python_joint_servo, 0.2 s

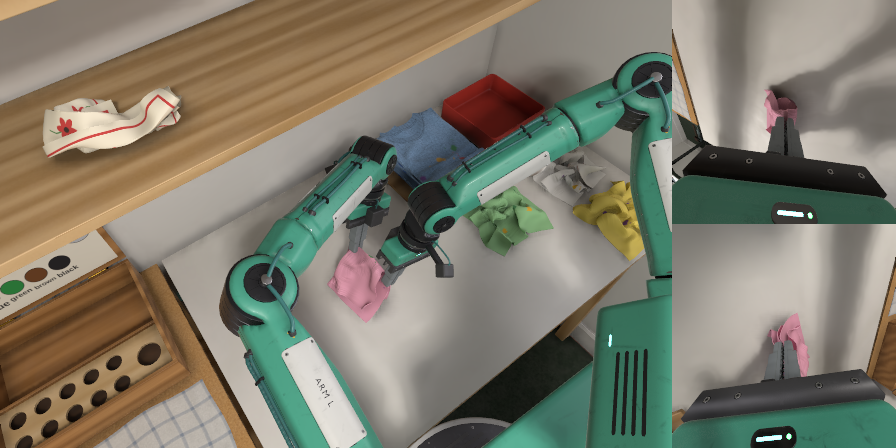R joints 120 28 -119 117 110 -44 74, 493 -11 93, 5 38 -92, -7 93 37, 3. L joints 104 2 -108 71 111 -103 -109, 599 1 95, -20 35 -91, 7 -92 -37, 2. Torso joints 474. Base. Camera 135 279 938, 52 -26 -81, -53 -84 -7
right.servo_j([2.091, 0.481, -2.084, 2.036, 1.924, -0.770, 1.294])
right.gripper.move(0.003)
left.servo_j([1.818, 0.043, -1.879, 1.232, 1.929, -1.798, -1.908])
left.gripper.move(0.002)
torso.move(0.474)
base.move(0.000, 0.000, 0.000)

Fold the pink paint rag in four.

right.servo_j([2.082, 0.533, -2.150, 2.064, 1.875, -0.760, 1.262])
right.gripper.move(0.001)
left.servo_j([1.769, -0.030, -1.879, 1.154, 1.918, -1.756, -1.908])
left.gripper.move(0.001)
base.move(0.000, 0.000, -0.001)
